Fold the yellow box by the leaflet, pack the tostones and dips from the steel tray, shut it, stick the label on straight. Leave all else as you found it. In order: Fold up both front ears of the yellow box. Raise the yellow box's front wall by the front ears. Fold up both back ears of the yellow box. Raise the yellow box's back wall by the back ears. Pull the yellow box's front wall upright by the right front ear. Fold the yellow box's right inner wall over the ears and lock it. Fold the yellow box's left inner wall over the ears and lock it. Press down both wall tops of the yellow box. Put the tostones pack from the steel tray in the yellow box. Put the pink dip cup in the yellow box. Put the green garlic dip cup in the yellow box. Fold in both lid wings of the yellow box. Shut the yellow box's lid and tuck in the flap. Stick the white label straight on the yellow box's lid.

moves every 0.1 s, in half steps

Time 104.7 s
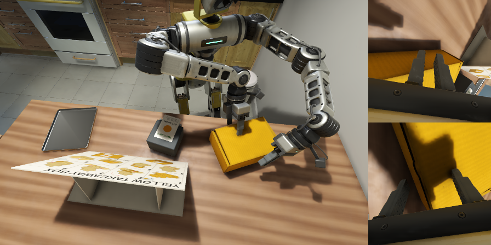C558 R555648335511592462526460412070e481575350 L575644298446579472424439477016e621600384

R500518503513500504500 L567464528492494506500
L562472537492494506500
R500496500 L553474540490494507500e568486559
R499458499 L539478546489494509500e565488565
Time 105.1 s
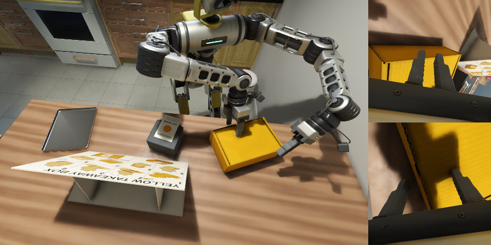C558 R555650335510594467526465410070e481577349 L589637305444574464428434478016e636598395

R498420490501504499487 L521482553487492510500e564500572
R495422470507524493500 L496484562486490514500
R489444448512544484475 L477488570486490517500
R487460432514554480500e483498500 L465492574485490519500
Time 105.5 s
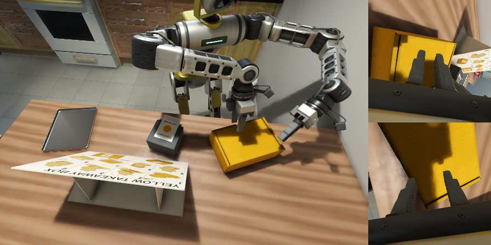C558 R554635329510595470509469405043e477572351 L589634318440564452436425480016e649598411

R487464430514558480486e489500500 L449490570483494520500
R487464430514558480500e493504499 L416486553478506520500
R486466428515558478485e497506497 L388486534472516518500
R486468425514558480500 L375484524472520515500
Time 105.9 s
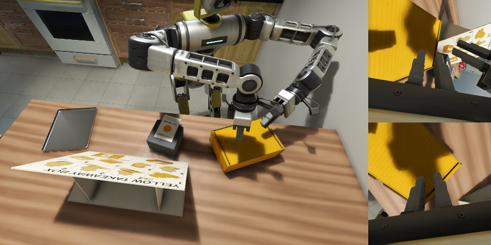C558 R551628314513596476464482409014e475573351 L573631329431546445447415495016e653601418

R487468430514556480486 L378486527475520515503
R490470438512550481500 L389488527476516513500
R490472441510546484500 L399492525478514512500
R492478456508534489500 L402490528479512510500e448414442
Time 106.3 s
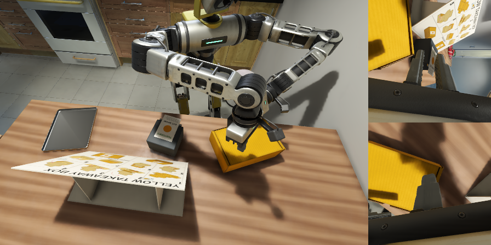C558 R548621300517596479430497428000e478575350 L548628335420529447456412517019e647599409

R497490480503516494500 L403494529482510507500e426390435
L407496525480508506500e417414437
R500500500500500500500 L399500531478508506500
L389500535475508503503
